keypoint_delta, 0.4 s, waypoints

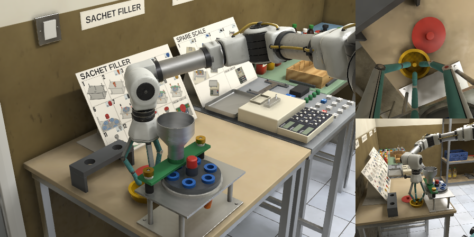R -94 733 1083, 0 100 0, 99 0 -15, 27, tips 0 -20 199, 17 10 200, -17 10 199. Base. Camera 776, 0 44 90, 100 1 0

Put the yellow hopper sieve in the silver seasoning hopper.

R499524501511501499487501503t500506500i493496500m505497500 B500500500
